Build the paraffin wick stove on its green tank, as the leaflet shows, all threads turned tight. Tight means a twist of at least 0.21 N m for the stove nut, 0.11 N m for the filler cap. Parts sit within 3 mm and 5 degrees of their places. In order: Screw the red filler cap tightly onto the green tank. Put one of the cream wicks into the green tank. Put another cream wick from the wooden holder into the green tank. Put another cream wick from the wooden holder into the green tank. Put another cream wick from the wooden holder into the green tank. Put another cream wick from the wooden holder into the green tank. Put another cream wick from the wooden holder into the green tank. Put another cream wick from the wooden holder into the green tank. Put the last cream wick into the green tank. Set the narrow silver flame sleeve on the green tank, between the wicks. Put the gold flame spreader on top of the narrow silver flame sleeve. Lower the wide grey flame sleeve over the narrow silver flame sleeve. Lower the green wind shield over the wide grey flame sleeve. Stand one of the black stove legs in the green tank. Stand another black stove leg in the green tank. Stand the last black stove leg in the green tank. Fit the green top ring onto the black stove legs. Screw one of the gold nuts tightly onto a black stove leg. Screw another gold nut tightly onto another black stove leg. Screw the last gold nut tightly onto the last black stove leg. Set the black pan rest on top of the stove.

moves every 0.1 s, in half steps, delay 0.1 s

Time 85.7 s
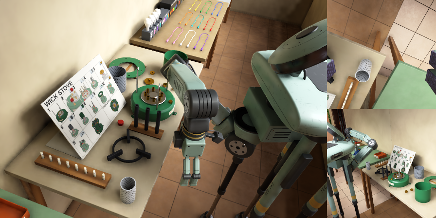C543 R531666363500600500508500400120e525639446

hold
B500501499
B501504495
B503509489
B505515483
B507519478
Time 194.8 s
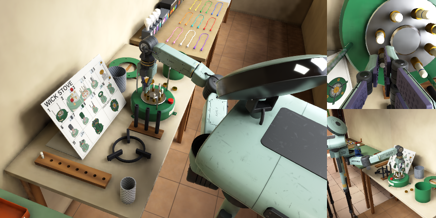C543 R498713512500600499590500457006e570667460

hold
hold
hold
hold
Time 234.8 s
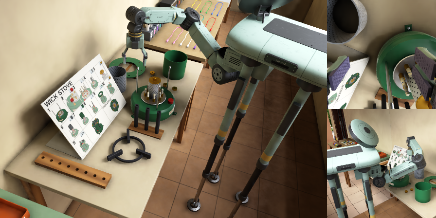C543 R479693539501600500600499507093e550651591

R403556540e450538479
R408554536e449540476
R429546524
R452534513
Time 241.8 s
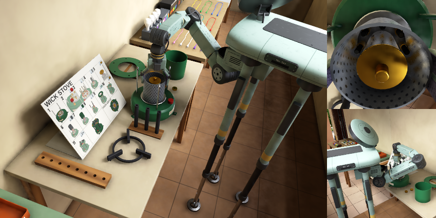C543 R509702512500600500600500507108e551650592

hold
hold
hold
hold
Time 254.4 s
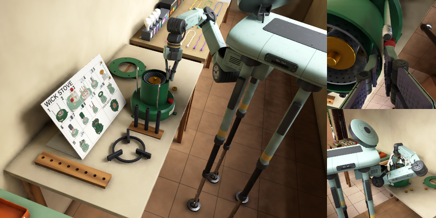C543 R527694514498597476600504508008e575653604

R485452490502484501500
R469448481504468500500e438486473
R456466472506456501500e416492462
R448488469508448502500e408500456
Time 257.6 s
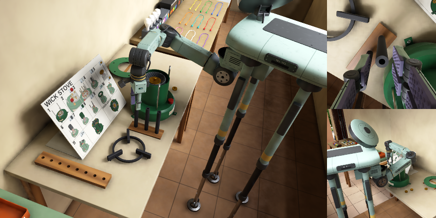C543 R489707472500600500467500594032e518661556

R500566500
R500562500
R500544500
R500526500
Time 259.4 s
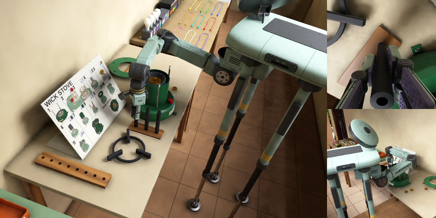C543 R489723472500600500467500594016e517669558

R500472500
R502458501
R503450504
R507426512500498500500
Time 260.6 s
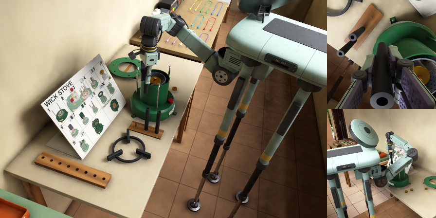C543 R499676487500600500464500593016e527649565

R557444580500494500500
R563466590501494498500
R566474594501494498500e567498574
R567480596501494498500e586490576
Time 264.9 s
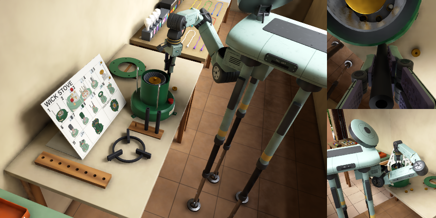C543 R527693528500600500455500589016e569655603

R501572498
R501552498
R501532498498500499500
R501520498
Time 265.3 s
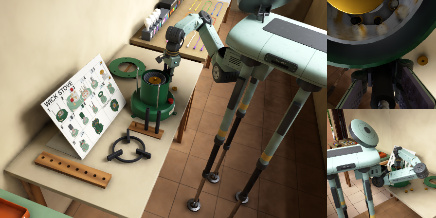C543 R527707528500600500454500589017e571659605

hold
hold
R500500500500500500500
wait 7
R500500500500500500510
R500500500500500500509
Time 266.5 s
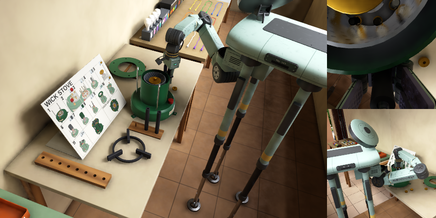C543 R527708528500600500454500589016e571660605

hold
hold
hold
hold
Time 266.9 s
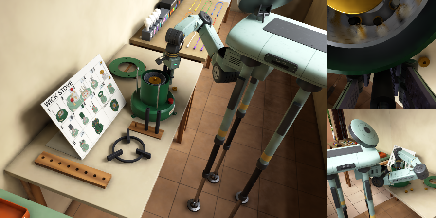C543 R527708528500600500454500589025e571660606

R500484500
R501464498
R501432498
R500406500
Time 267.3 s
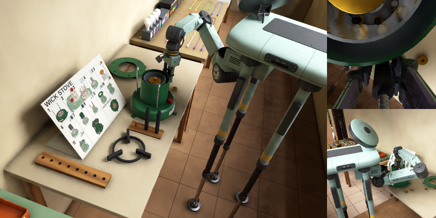C543 R527703527500600500454500589025e571659605

R498392499
R494392495499500497507
R474412470499504497500
R453444440500508500500
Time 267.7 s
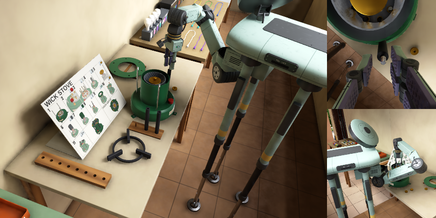C543 R526682527500600499455501589029e571649601

R438474415502512501500e413460436
R436492405500514500500e395486432
R441500401500514500500e386506428
R446504399499514502500e399504423
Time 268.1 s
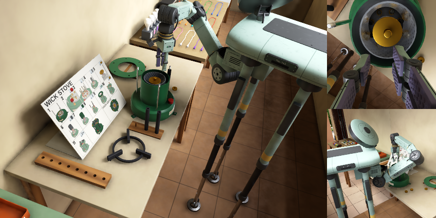C543 R514677510501600500462500593032e556641589

R453512394499514502500e402514418
R460526394499514502500e419512419
R470550401499512502500e435510427
R477566409499512502500e438526435
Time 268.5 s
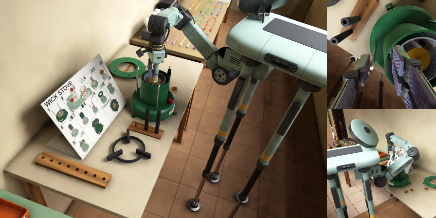C543 R505680489501600500471500596032e536643573

R483574414499510502500e436546439
R486574418497510501500e446542441
R491558436497508501500
R496536458
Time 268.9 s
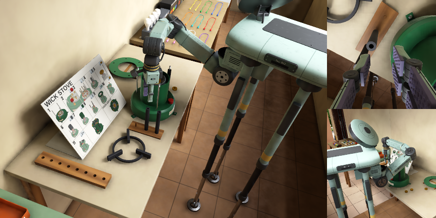C543 R502694472501600500478500598032e524649559

R499520479499502502500
hold
hold
hold
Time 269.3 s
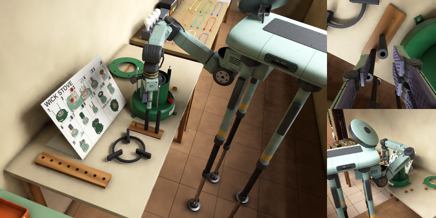C543 R502698468500600500479500598032e522650555

R502512501
R502526501
R502544501
R501558503
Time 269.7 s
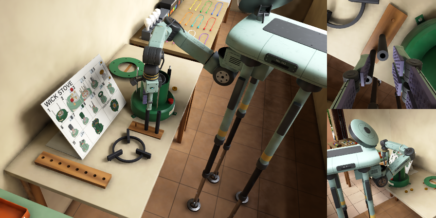C543 R502701468500600500479500598032e521651556

R502566501
R500568500
R500566500
R500560500
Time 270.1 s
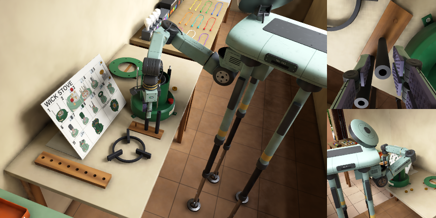C543 R502714468500600500479500598032e520656557

R500542500
R500526500
hold
hold
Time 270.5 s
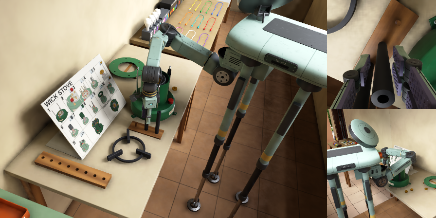C543 R502722468500600500479500598032e519660557

R500500500
R500500500500500500468
hold
hold
hold
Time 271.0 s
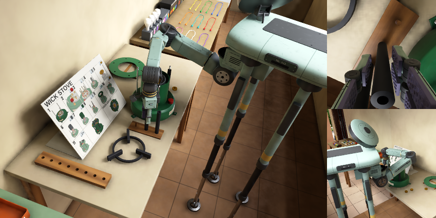C543 R502722468500600500479500598026e519660557

hold
hold
hold
hold
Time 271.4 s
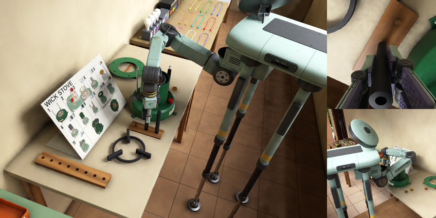C543 R502722468500600500479500598017e519660557

hold
hold
R500488500
R500474500
R500462500e503490499
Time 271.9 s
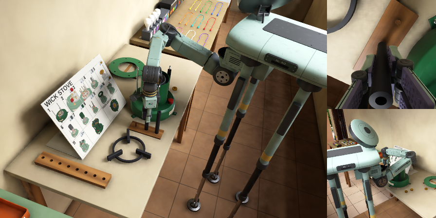C543 R502721468500600500479500598016e519660557

R498454504
R496436513501502498500
R492416525501504498500
R492408540500506500500
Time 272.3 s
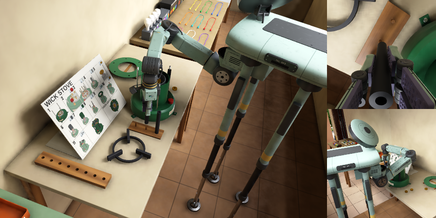C543 R502710470500600500480500598016e520656558

R487404551500508500500
R487404556500508500500
R487402556501508498500
R487404556502508501500e528470520
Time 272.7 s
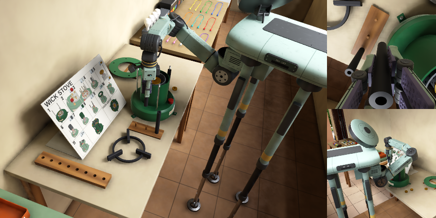C543 R499690480500600499485501599016e527649564

R486404558502508501500
R485412564500510500500
R482424571501510498500
R478436587501512498500
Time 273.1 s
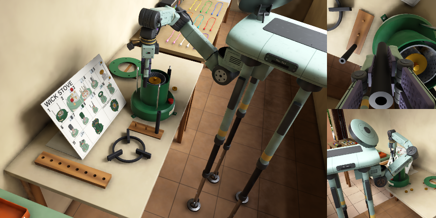C543 R496671493500600499492501600016e533643568

R477454595503514499500
R476470602502516501500
R477482595502514501500
R483500569500510500500
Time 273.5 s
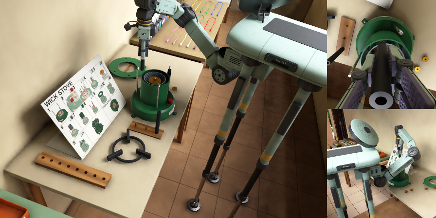C543 R491662514500600499503501600016e542641578

R489516541
R495518515502502501500
hold
hold
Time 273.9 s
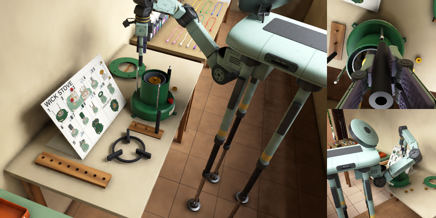C543 R490664520500600500505500600016e544643581

hold
R491500500
R482502500498500499500
R482506500
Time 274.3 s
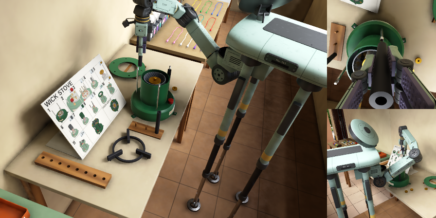C543 R489664520500600500505500600016e543642580

R489510499
hold
R500502500
hold
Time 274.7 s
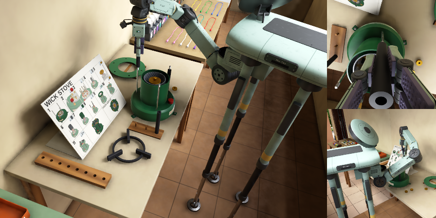C543 R487666520501600499505501600016e542643580

hold
R499500502
R499502502
R499504502
R499508502
R500510500
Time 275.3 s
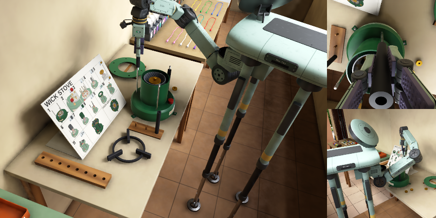C543 R486666520501600499505501600016e542644580

R500510500
R500510500
R500510500
R500510500
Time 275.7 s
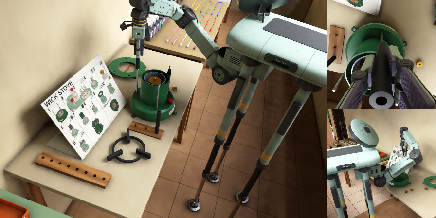C543 R486668520500600499505501600016e542645581

R500510500
R500510500
R500510500e496512503
R500508500
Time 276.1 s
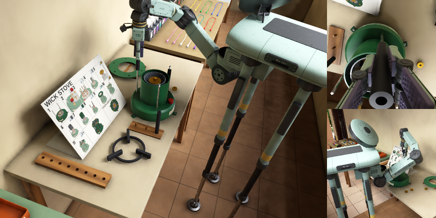C543 R486671520501600499505501600016e542646582

hold
hold
R501514498500500500500
R501528498
R500556500500500500500
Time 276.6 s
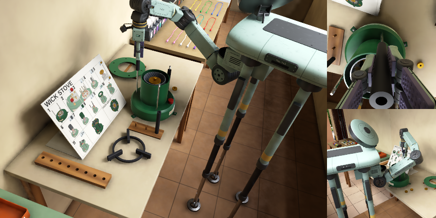C543 R487671520500600499505501600016e542647582

R496586500
R497600501
R500594500
R503594499
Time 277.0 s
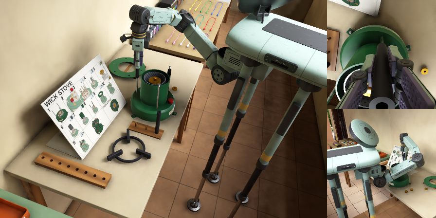C543 R486685520500600499505501600016e542653586

R500592500
R500574500e496542513
R500552500
R500532500
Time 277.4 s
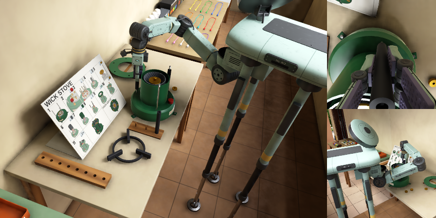C543 R486703520500600499505501600016e541662589

R500520500
R500508500
hold
hold
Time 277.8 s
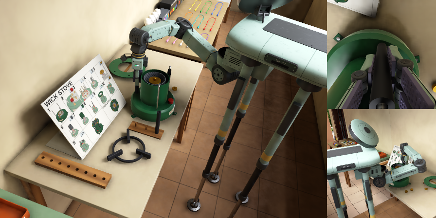C543 R487708520500600499505501600016e541665590

hold
R500500500
R500502500
R500506500
R500506500
R500500500
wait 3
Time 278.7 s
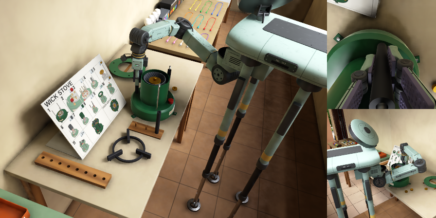C543 R486708520500600499505501600016e541665590

hold
hold
R500500500500500500510
R500500500500500500508
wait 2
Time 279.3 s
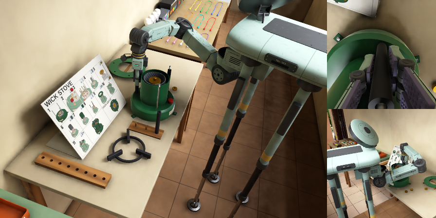C543 R487708520500600499505501600023e541665590

hold
hold
R500484500
R500464500
R500434500
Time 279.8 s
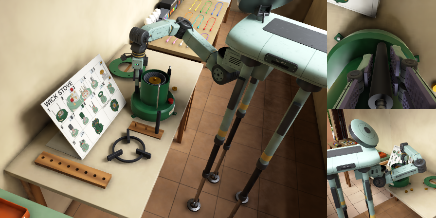C543 R486706520500600499505501600024e541664590

R500410500
R500390500
R503390495500496500508
R513414477500480500500
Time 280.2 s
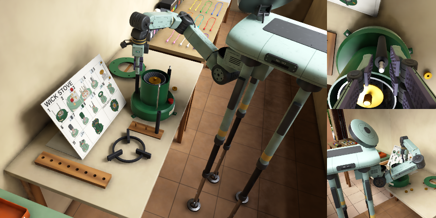C543 R487688520500600499505501600024e542656587

R523440456500462500500
R531474439503448499500e472498471
R532496433503444499500e464510469
R532510433500442500500
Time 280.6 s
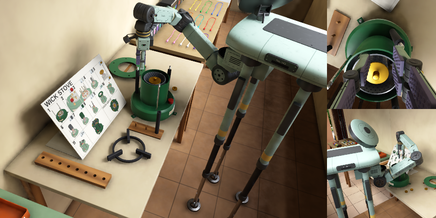C543 R492677511500600500477500597032e539650581

R534514434500442500500e477500474
R534516434500442500500e485486471
R534516432500442500500e480492468
R534518432498440499500
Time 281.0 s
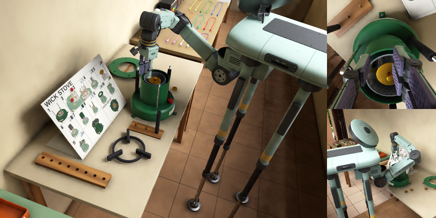C543 R498680497500600500440500580032e534650575

R534520434499442497500
R534530434500442500500
R535538430500442500500
R534542434500442500500
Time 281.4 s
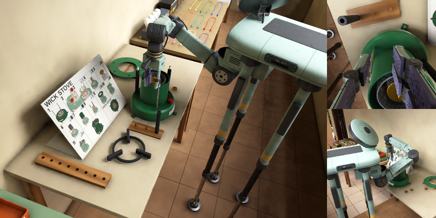C543 R505685483500600500413500549032e527652567

R534544432500440500500e471514455
R534544434500442500500e479500457
R531540439498448499500e480504457
R524532454498460499500
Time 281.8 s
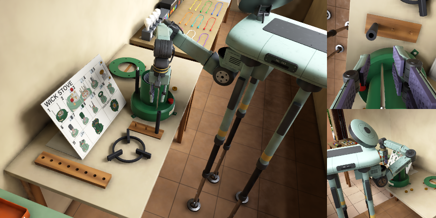C543 R512694470500600501400500509032e521655558

R515522469498474499500
R507510486498488499500
hold
hold
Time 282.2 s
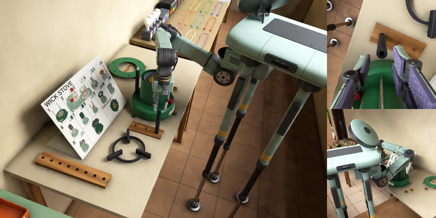C543 R515698464500600500400500492032e518657552

R500500500500500500500
hold
R500512500
R500524500
R499544502
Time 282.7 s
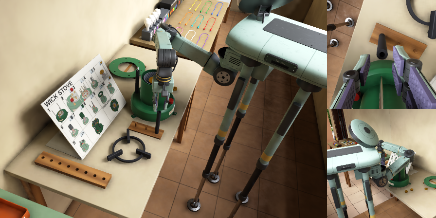C543 R515699464500600500400500492032e517658552

R499558502
R500566500
R500568500
R500566500
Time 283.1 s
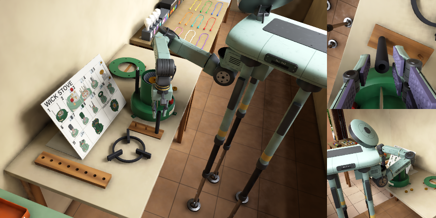C543 R515711464500600500400500492032e516662553

R500558500499500502500
R500542500
R500526500
hold
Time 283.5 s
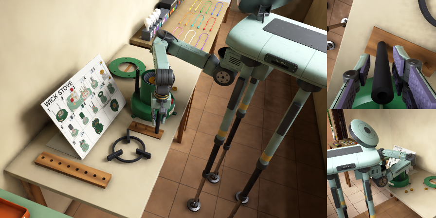C543 R515722464500600500400500492032e515668554

R500504500
R500500500
R500500500500500500467
hold
hold
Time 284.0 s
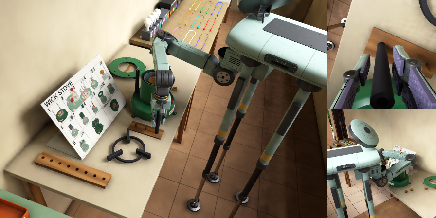C543 R515723464500600500400500492031e515668554

hold
hold
hold
hold
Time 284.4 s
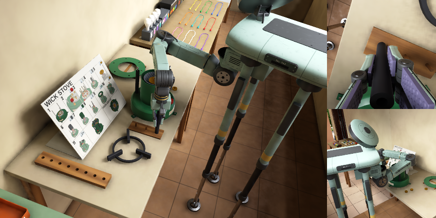C543 R515723464500600500400500492016e515668554

hold
hold
hold
R500488500
R500476500
